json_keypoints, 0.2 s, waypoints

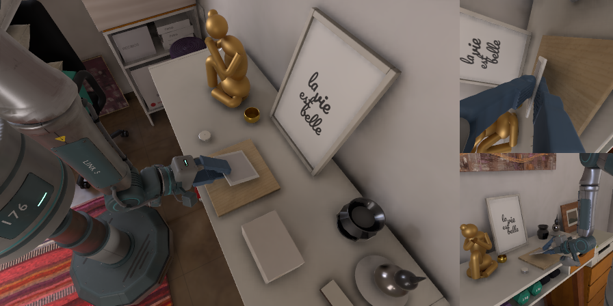R 579 263 55, 64 64 -43, -31 -30 -90, 4. Camera 726 3 604, -24 48 -84, 93 36 -7
{"arm": {"points": [502.5, 186.0, 106.3, 582.6, 266.6, 65.9, 575.4, 259.6, 44.6]}}

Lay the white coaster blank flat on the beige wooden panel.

{"arm": {"points": [502.5, 186.5, 101.4, 581.9, 266.2, 58.5, 575.7, 260.1, 40.5]}}
